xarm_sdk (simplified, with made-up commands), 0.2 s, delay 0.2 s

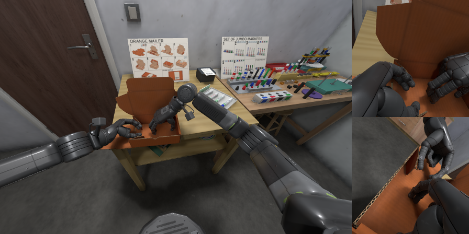R 509 -47 816, 1 0 -100, -1 100 0, 67, tips 15 6 124, 22 90 125, 6 86 124, -10 41 62, -21 40 56. L 499 63 846, 4 -79 -62, -100 -6 2, 29, tips 16 -30 122, 23 -74 125, 6 -75 124, -10 -41 60, -22 -40 54. Base. Head -12 36. Camera 156 -17 1268, 68 -17 -71, -21 -98 3
right.set_servo_cartesian([508.8, -47.2, 816.5, -179.9, 0.7, -179.6])
right.set_gripper_position(592)
right.move_thumb(15.4, 6.0, 124.2)
right.move_index(22.5, 90.1, 124.7)
right.move_middle(6.1, 85.7, 124.3)
right.move_ring(-9.5, 40.7, 62.0)
right.move_little(-21.4, 39.8, 56.1)
left.set_servo_cartesian([499.4, 62.6, 845.6, 178.1, -52.0, -84.8])
left.set_gripper_position(258)
left.move_thumb(15.6, -30.1, 122.2)
left.move_index(22.6, -73.8, 124.9)
left.move_middle(6.4, -74.9, 123.8)
left.move_ring(-9.7, -41.4, 59.6)
left.move_little(-21.8, -40.4, 53.9)
base.move(0.0, 0.0, 0.0)
head.move(-12.2, 36.5)

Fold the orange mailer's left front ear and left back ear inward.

right.set_servo_cartesian([506.5, -50.4, 795.2, -178.7, 0.1, -179.2])
right.set_gripper_position(610)
right.move_thumb(15.4, 5.2, 125.0)
right.move_index(23.4, 88.7, 125.1)
right.move_middle(6.0, 89.3, 125.5)
right.move_ring(-10.1, 40.8, 63.6)
right.move_little(-20.6, 39.3, 57.8)
left.set_servo_cartesian([500.4, 59.0, 845.0, 178.2, -52.0, -84.7])
left.set_gripper_position(470)
left.move_thumb(15.3, -14.0, 124.0)
left.move_index(23.7, -81.5, 124.9)
left.move_middle(6.4, -81.7, 124.9)
left.move_ring(-9.7, -42.3, 58.8)
left.move_little(-21.3, -40.3, 53.0)
base.move(-0.1, 0.1, 0.0)
head.move(-12.1, 36.5)
